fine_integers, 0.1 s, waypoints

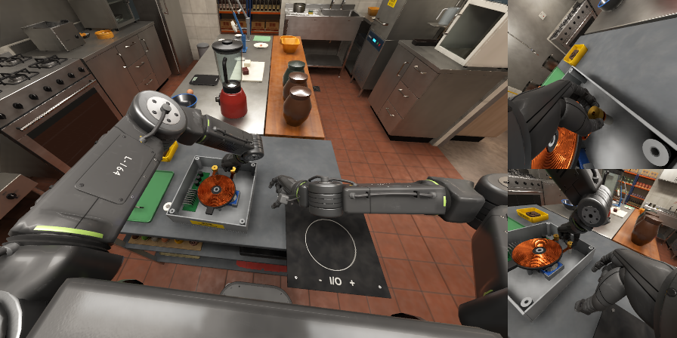R 403 -25 153, -6 43 -90, 99 16 1, 40, tips 12 3 105, 13 75 105, 5 36 62, -8 34 56, -17 33 50. L 563 140 62, 0 0 -100, -28 -96 0, 17, tips 13 -25 104, 20 -55 105, 5 -55 105, -8 -36 47, -18 -35 43. Base. Head 6 51. Camera 130 7 628, 62 6 -78, 10 -99 0
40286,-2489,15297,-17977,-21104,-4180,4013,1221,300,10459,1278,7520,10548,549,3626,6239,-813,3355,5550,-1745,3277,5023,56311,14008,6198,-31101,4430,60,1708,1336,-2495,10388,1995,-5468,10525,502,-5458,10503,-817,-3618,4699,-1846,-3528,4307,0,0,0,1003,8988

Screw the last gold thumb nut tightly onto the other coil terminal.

40319,-2499,15280,-18029,-21044,-4175,3985,1243,364,10417,1282,7538,10547,551,3632,6187,-849,3360,5527,-1749,3291,4985,56307,14049,6214,-29820,9819,82,274,1419,-4382,9698,1845,-4423,10200,496,-4513,10160,-823,-3637,4688,-1822,-3532,4315,2,-34,-2,1000,8989
